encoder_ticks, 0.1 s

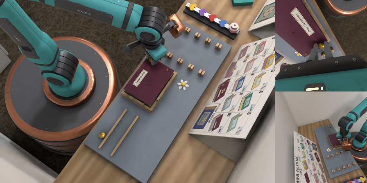R joints 4 -15 121 0 74 -48, 487 -30 95, 0 0 -100, -70 72 0, 20. Base. Camera 584 -568 1140, -11 36 -93, 98 17 -5
2094,1874,3426,2048,2893,1498,20,0,0,2048

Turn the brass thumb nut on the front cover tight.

2095,1874,3426,2049,2893,1905,0,0,0,2048
